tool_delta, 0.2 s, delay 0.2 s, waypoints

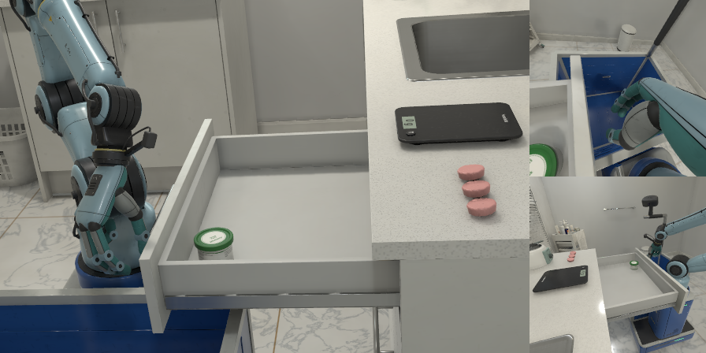R -296 685 1148, 33 94 -3, -66 21 -72, 34, tips 18 30 148, 28 82 149, 8 82 150, -12 48 78, -26 46 70. Camera 724, -4 43 90, 100 9 0

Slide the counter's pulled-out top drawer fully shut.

R494505525499500500501t500500500i500500500m499499499r500500500l501501499
